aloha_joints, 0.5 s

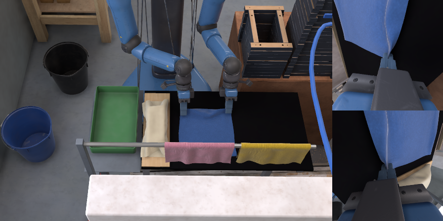R joints -50 3 107 -20 -90 -47, 421 77 21, 47 3 -88, 88 6 47, 6. L joints 17 -19 128 7 -81 -105, 408 285 20, 48 1 -88, -88 -2 -48, 2. Torso joints 480. Base. Camera 1361 -18 1542, -53 1 -85, 0 100 1
[0.290, -0.327, 2.227, 0.125, -1.420, -1.824, 0.03, -0.881, 0.060, 1.860, -0.350, -1.567, -0.815, 0.07, 0.480, 0.000, 0.000, 0.000]

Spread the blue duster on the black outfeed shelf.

[0.290, -0.323, 2.237, 0.117, -1.464, -1.821, 0.00, -0.883, 0.060, 1.868, -0.333, -1.593, -0.815, 0.06, 0.480, 0.000, 0.000, 0.000]
